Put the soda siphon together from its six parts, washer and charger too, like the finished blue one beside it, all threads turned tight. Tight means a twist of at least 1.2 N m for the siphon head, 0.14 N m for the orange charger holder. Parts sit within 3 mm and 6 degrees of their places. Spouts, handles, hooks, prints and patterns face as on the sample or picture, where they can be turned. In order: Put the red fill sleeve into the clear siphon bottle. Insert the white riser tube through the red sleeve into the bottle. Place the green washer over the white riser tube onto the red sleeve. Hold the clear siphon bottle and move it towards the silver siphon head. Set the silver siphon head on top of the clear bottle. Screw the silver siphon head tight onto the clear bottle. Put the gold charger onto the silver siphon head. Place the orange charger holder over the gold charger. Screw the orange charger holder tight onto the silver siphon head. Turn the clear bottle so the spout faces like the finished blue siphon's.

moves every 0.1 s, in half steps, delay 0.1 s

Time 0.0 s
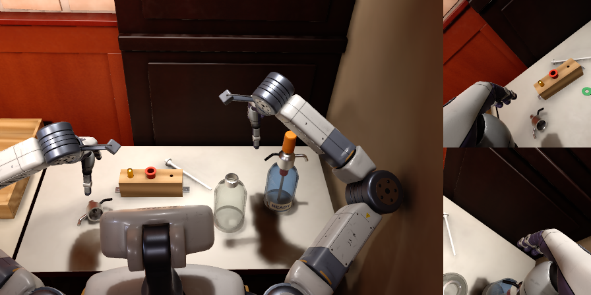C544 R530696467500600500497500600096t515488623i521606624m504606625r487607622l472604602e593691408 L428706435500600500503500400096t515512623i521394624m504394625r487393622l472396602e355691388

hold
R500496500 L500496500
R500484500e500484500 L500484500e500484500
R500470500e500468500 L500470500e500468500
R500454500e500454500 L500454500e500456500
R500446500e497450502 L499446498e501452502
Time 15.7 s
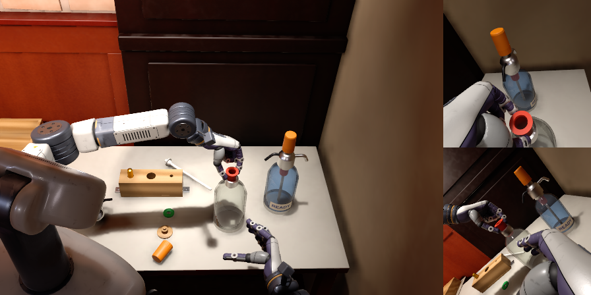C544 R520737408416517551552500585096t515488623i521606624m504606625r487607622l472604602e572695294 L516730460519594472415501447017t515475624i515433626m506455563r490457556l478459551e404696449

Lt500508500i500490500m500502507r500501504l500501503
Li500494500m500502508r500502507l501502506
Lt500501500m500500506
Lm500499504r500500504l500500503
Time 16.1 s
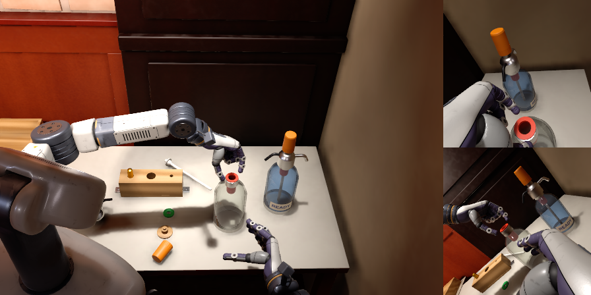C544 R520737408416517551552500585096t515488623i521606624m504606625r487607622l472604602e572695294 L516730460519594472415501447028t515483624i515423626m506457572r490460562l479461557e404696449

L500498500t500502500i499497500r500500502l500500502
L498482504r500500502l500500502
L494464509t500494500i500506500m500500501r500501502
L484464520500498500500t500494500i500506500
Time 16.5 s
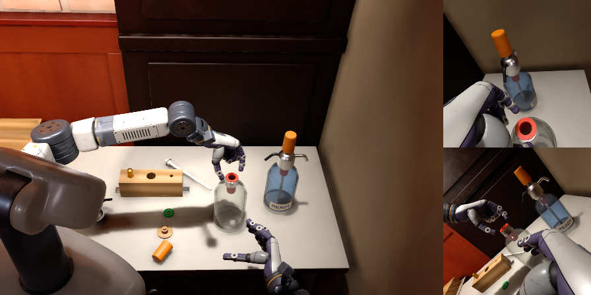C544 R520737408416517551552500585096t515488623i521606624m504606625r487607622l472604602e572695294 L515728460519594471415501447031t515485624i515421626m506456574r490459565l479461559e404696449

L471480533501494502500i500507500
L454514551502490503500t500496500i500506500
L440540566502488503500t500496500
L433556573502488503500t500497500i500505499e451518501
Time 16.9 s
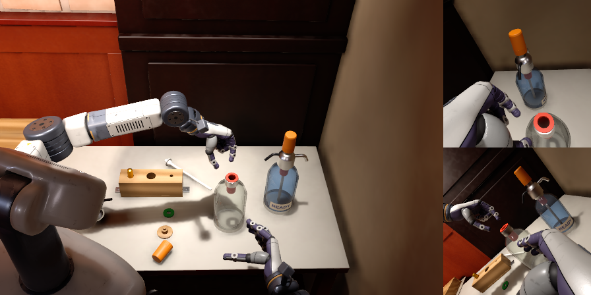C544 R520737408416517551552500585096t515488623i521606624m504606625r487607622l472604602e572695294 L507728470519595474418501443019t515477625i515431626m506456574r490460566l479461559e398695450

L431558577505486504500t501492499i501508498m500500498r500499498l500500499e452514500
L431560575505486504500t500499500i500500499m500500501r500499500l500501500e456516497
L433558573505486504500i500498500m500500501r500500501
L430558576503486505500
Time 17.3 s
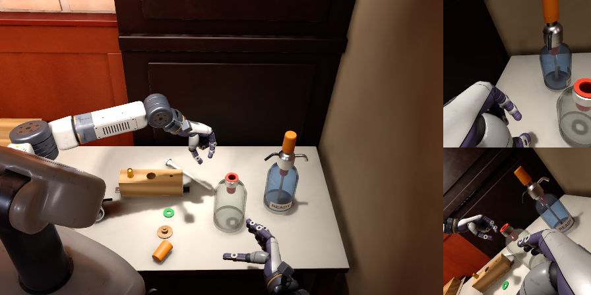C544 R520737408416517551552500585096t515488623i521606624m504606625r487607622l472604602e572694294 L493740485519596478424500435014t515474624i515433625m506456574r490459565l478461559e389698450

L431558575503486505500
L432558576504486502500
L432558576505486504500
L431558575505486504500
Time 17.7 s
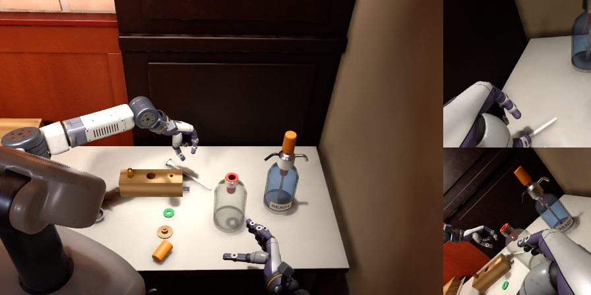C544 R520737408416517551552500585096t515488623i521606624m504606625r487607622l472604602e572694294 L480752501518597482430500428015t515475625i515432625m506456575r490460566l478462559e384703448

L433556573503486505500e492512495
L433556573503486505500e497512495
L436552571505488504500e505512497
L448544557504490502500
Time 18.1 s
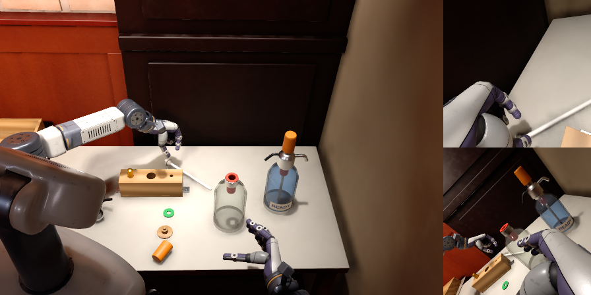C544 R520737408416517551552500585096t515488623i521606624m504606625r487607622l472604602e572695294 L468761514517597485437500423015t515475625i515432625m506456575r490460566l478462559e383705448

L464530540503492501500
L481516519501496502500
L494506506501498502500
L501500502
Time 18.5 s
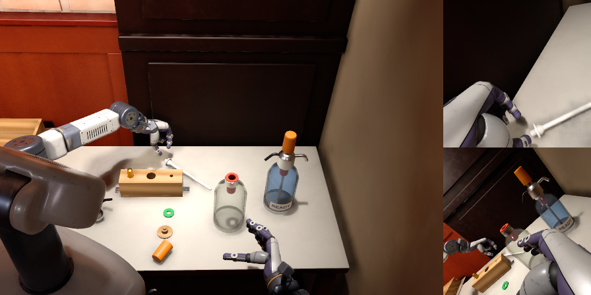C544 R520737408416517551552500585096t515488623i521606624m504606625r487607622l472604602e572695294 L461767521517598487440500420015t515475625i515432625m506456575r490460566l478462559e384707447

hold
hold
L501522497
L502542496
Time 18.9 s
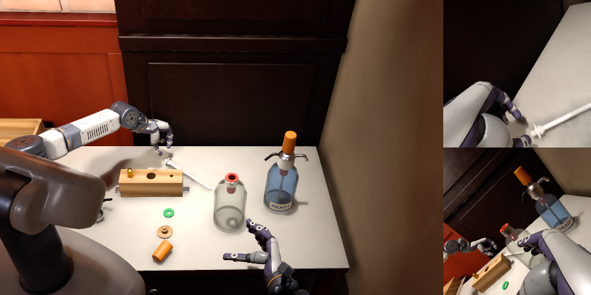C544 R520737408416517551552500585096t515488623i521606624m504606625r487607622l472604602e572695294 L461768521517598488440500420015t515475625i515432625m506456575r490460566l478462559e385708447

L504548495
L505540497
L503534498
L501530497
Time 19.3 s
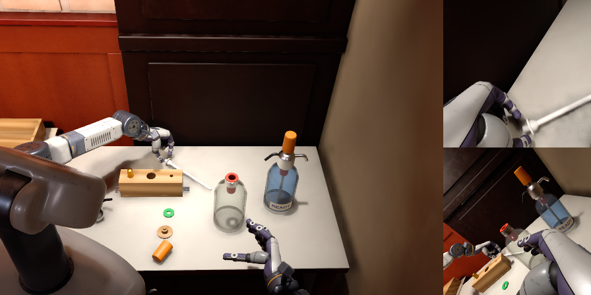C544 R520737408416517551552500585096t515488623i521606624m504606625r487607622l472604602e572695294 L462776520517598488440500420015t515475625i515432625m506456575r490460566l478462559e387711446

L502518499
hold
hold
L500500500t500494500i500503500
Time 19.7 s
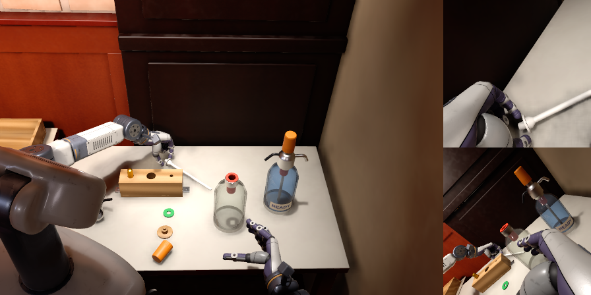C544 R520737408416517551552500585096t515488623i521606624m504606625r487607622l472604602e572695294 L462779520517598488440500420015t515475625i515432625m506456575r490460566l478462559e389713445

hold
Li500503500
Lt500495500i500504500
Lt500495500
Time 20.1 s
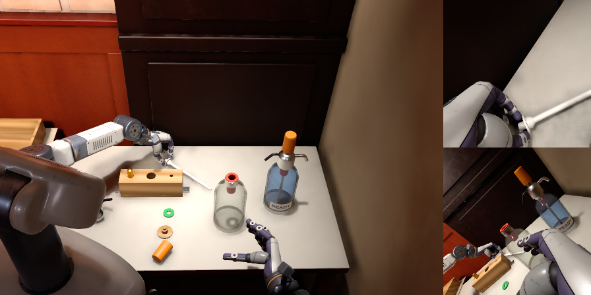C544 R520737408416517551552500585096t515488623i521606624m504606625r487607622l472604602e572695294 L462779520517598488440500420008t515469625i516435625m506456575r490460566l478462559e389713445

Li500504500
Lt500495500i500504500
Lt499495500i500504500
Lt500495500i500502500
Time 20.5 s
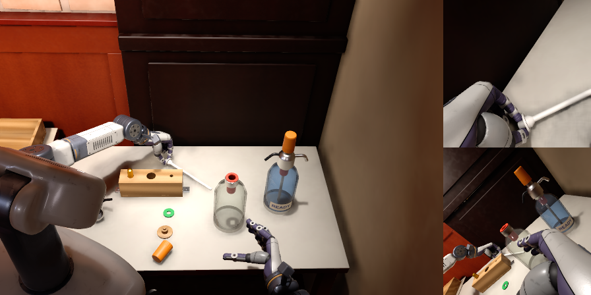C544 R520737408416517551552500585096t515488623i521606624m504606625r487607622l472604602e572695294 L462779520517598488440500420001t515464625i515439626m506456575r490460566l478462559e389713445

Lt500497499i500503499m500500499r500500499l501499500
Lt501493497i501508497m500500497r500500497l501499498
Lt501490496i502512496
Lt501489496m500500497r500500497l501500497
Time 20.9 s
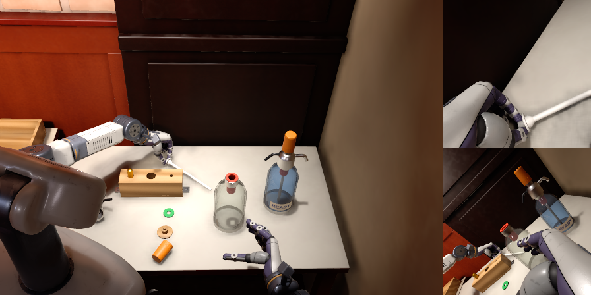C544 R520737408416517551552500585096t515488623i521606624m504606625r487607622l472604602e572695294 L462779520517598488440500420000t515463625i516440625m506456573r490460565l479461558e389713445

Lm500500497r500500497
Lt501489496m500500497l500500498
Lm500500497r500500497l500500498
hold
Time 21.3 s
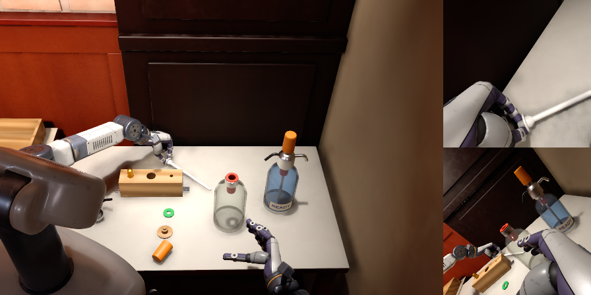C544 R520737408416517551552500585096t515488623i521606624m504606625r487607622l472604602e572695294 L462779520517598488440500420000t515462624i516440625m507456569r491460561l479461556e389713445

Lm500500497r500500497l500499498
L500486500
L500462500m500500497r499499498l500499498
L504436495506504501500
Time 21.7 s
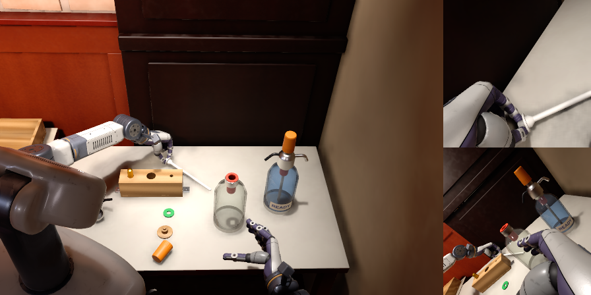C544 R520737408416517551552500585096t515488623i521606624m504606625r487607622l472604602e572695294 L462776520517598488440500420000t515462624i516440625m507456566r490460558l479460553e388712446

L510418486511512502500m500500497r500499498l500499498e459460510
L517404478521520503500e453454511
L522390472528526506500
L527384464533530507500m500499499r499498499
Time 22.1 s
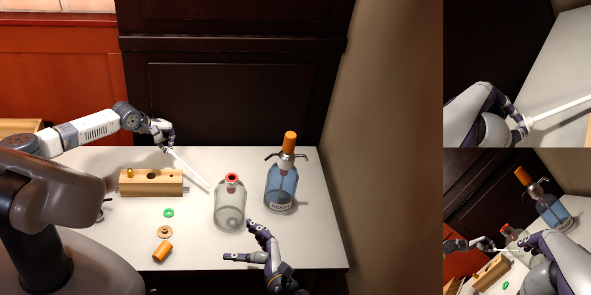C544 R520737408416517551552500585096t515488623i521606624m504606625r487607622l472604602e572695294 L465758517513599499431509428000t515462624i516440625m507456563r491459557l478459551e379703448

L529382463534532509500
L527386464534532509500
L527384464533532507500e480450506
L527386464535530506500
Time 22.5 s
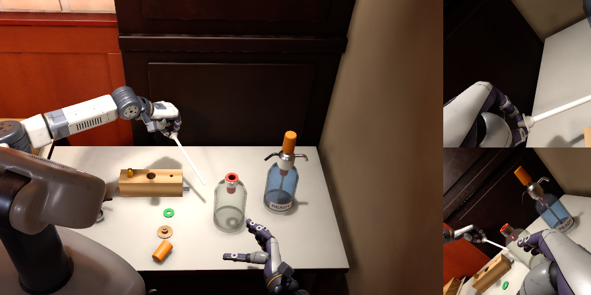C544 R520737408416517551552500585096t515488623i521606624m504606625r487607622l472604602e572695294 L470737511509598518418518446000t515462624i516440625m507455563r490457556l478459551e374697449

L527386464535530506500
L531392459534532509500
L538394452534532509500
L546404442534532509500
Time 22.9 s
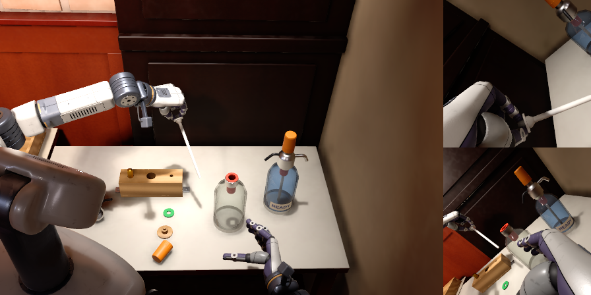C544 R520737408416517551552500585096t515488623i521606624m504606625r487607622l472604602e572695294 L477712503511590542407524473000t515462624i516440625m507455563r490457556l478459551e372686450

L552412436533532507500
L556418431533532507500e521460503
L556420429535532506500
L558422427536532508500
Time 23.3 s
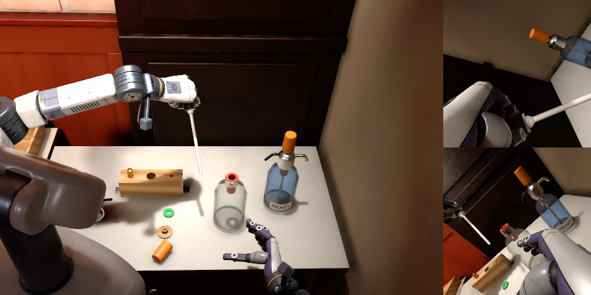C544 R520737408416517551552500585096t515488623i521606624m504606625r487607622l472604602e572695294 L488694490518578559403523500000t515462624i516440625m507455563r490457556l478459551e376678451

L560424426536532508500
L562432423535532506500
L568448417535532506500
L571472414536532508500e552470500
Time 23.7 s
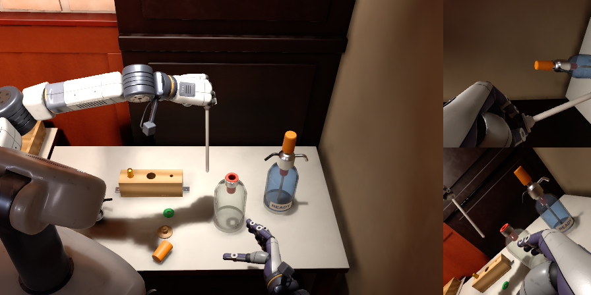C544 R520737408416517551552500585096t515488623i521606624m504606625r487607622l472604602e572695294 L499681477528565571404516523000t515462624i516440625m507455563r490457556l478459551e382673451

L573492411534532509500
L565504420530528507500
L551508439522520505500
L531506463514512503500
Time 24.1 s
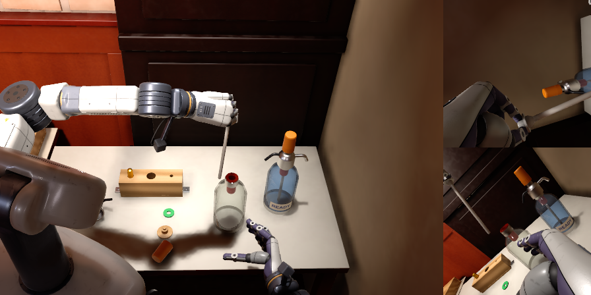C544 R520737408416517551552500585096t515488623i521606624m504606625r487607622l472604602e572695294 L513679461540550577410503544000t515462624i516440625m507455563r490457556l478459551e393669451

L513502483506506501500
hold
hold
hold
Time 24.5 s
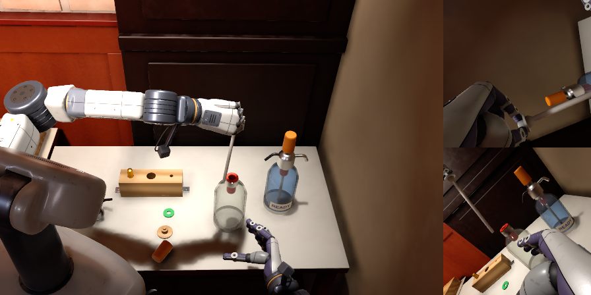C544 R520737408416517551552500585096t515488623i521606624m504606625r487607622l472604602e572695294 L516679457542547577412500548000t515462624i516440625m507455563r490457556l478459551e396669451

L498486501511502491500
L497478499521502484500
L494498499526502481500
L494526499523502483500
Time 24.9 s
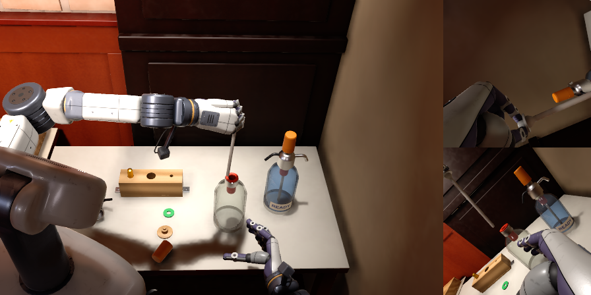C544 R520737408416517551552500585096t515488623i521606624m504606625r487607622l472604602e572695294 L516676457546537581413502549000t515462624i516440625m507455563r490457556l478459551e395670451

L497530499512502490500
hold
L503500501502500499500
hold
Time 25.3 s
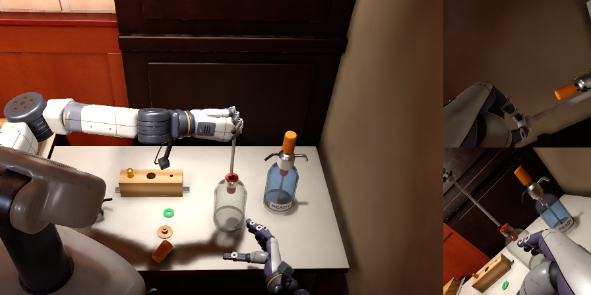C544 R520737408416517551552500585096t515488623i521606624m504606625r487607622l472604602e572695294 L515680457549528583413503550000t515462624i516440625m507455563r490457556l478459551e393678452

L500500500
hold
hold
L499510498502500499500
